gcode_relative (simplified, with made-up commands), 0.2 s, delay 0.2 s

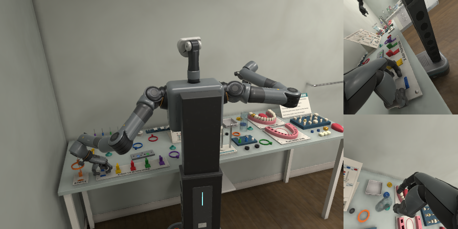R 419 -431 1182, 0 1 -100, 95 -32 0, 17, tips 17 23 124, 26 69 125, 6 44 75, -13 40 67. L 72 543 863, 1 -3 -100, -31 95 -3, 19, tips 17 -22 108, 26 -70 109, 6 -45 64, -13 -42 58. Base. Camera -1190 234 1754, 91 -8 -40, -11 -99 -4

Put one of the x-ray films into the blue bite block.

T1 G91 G1 X0.0 Y0.0 Z0.0 A0.0 B0.0 C0.0 S16.4
T2 G91 G1 X0.0 Y0.0 Z0.0 A0.0 B0.0 C0.0 S19.1
T2 M100 (thumb) 0.0 2.0 0.1
T2 M100 (index) 0.0 -3.0 1.0
